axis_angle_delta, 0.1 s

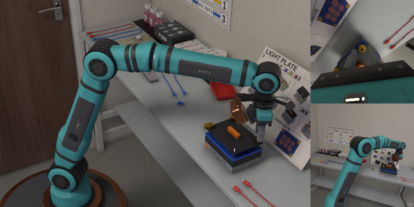R 664 -460 128, 0 0 -100, -43 -90 0, 35. Base. Camera -118 -1504 1110, 30 77 -56, 93 -37 -2

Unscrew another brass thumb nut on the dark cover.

position: -0.1 0.0 -1.7; rotation: -0.37 -0.93 0.00 0.4
base: 0.0 0.0 0.0
